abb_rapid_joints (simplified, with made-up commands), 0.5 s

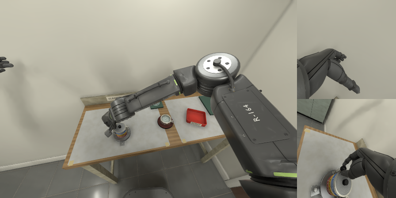R joints 106 2 -112 106 63 -42 64, 399 169 83, 1 0 -100, 53 85 0, 3, tips 9 28 105, 17 50 105, 6 37 60, -8 34 54, -18 34 48. L joints 143 105 -114 108 -103 42 -89, 500 502 366, 79 -58 -22, -58 -81 3, 81, tips 13 10 103, 18 -89 104, 3 -90 105, -11 -90 102, -24 -88 86. Torso joints 684. Base. Camera 135 0 518, 72 -3 -69, -3 -100 0
T_ROB_R: MoveAbsJ [105.5,1.5,-111.9,105.8,63.4,-41.9,63.6], v10, fine, tool0;
T_ROB_R: g_MoveTo 3.4;
T_ROB_R: Set_thumb [8.7,27.7,104.8];
T_ROB_R: Set_index [17.3,50.4,105.5];
T_ROB_R: Set_middle [5.7,37.1,60.4];
T_ROB_R: Set_ring [-8.0,33.8,54.5];
T_ROB_R: Set_little [-17.7,33.7,48.2];
T_ROB_L: MoveAbsJ [142.9,105.2,-113.6,107.7,-102.6,42.0,-88.6], v10, fine, tool0;
T_ROB_L: g_MoveTo 80.6;
T_ROB_L: Set_thumb [12.7,10.3,103.3];
T_ROB_L: Set_index [17.7,-89.0,104.3];
T_ROB_L: Set_middle [3.4,-89.5,105.3];
T_ROB_L: Set_ring [-10.5,-90.1,102.1];
T_ROB_L: Set_little [-23.6,-87.9,85.7];
Set_torso [683.7];
Set_base [0.0,0.0,0.0];

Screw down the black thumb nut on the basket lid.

T_ROB_R: MoveAbsJ [105.6,1.5,-111.8,105.9,63.4,-42.0,63.7], v10, fine, tool0;
T_ROB_R: g_MoveTo 8.9;
T_ROB_R: Set_thumb [14.3,22.9,104.5];
T_ROB_R: Set_index [12.8,55.3,105.4];
T_ROB_R: Set_middle [5.7,37.0,59.5];
T_ROB_R: Set_ring [-8.1,33.8,54.7];
T_ROB_R: Set_little [-17.1,33.8,47.4];
T_ROB_L: MoveAbsJ [142.9,105.2,-113.5,107.8,-102.6,42.1,-88.6], v10, fine, tool0;
